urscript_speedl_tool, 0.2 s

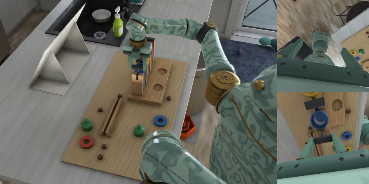R 0 862 999, 0 100 1, 97 0 -23, 49. L 47 686 306, 0 100 0, -40 0 92, 110. Base. Camera 1983, 0 71 70, 100 0 0

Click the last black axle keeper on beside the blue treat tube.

speedl(in_tool([0.002, -0.002, 0.009, 0.00, 0.00, 0.00]), a=5) # right
rq_move(172) # right
speedl(in_tool([0.000, 0.000, 0.000, 0.00, 0.00, 0.00]), a=5) # left
rq_move(0) # left
set_base([0.000, 0.000, 0.00])
